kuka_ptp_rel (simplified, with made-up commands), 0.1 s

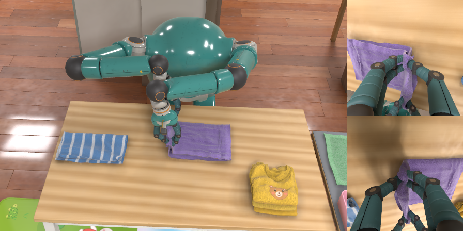R joints 137 68 -68 123 114 -86 -1, 413 -62 848, 2 20 -98, 0 98 20, 3, tips 0 -14 146, 12 6 147, -12 5 147. L joints 148 24 -83 59 -75 106 -23, 553 -58 849, 1 20 -98, 0 -98 -20, 2, tips 0 13 146, 12 -7 147, -12 -6 147. Torso joints 220. Base. Camera 1650 -30 1993, -73 -1 -68, -4 100 2

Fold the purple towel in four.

R: PTP_REL {A1 1.05, A2 -1.62, A3 -0.10, A4 -1.14, A5 0.03, A6 -1.05, A7 0.72}
R: GRIP(0.0)
L: PTP_REL {A1 -0.05, A2 1.78, A3 0.62, A4 1.78, A5 0.35, A6 -0.38, A7 0.31}
L: GRIP(0.0)
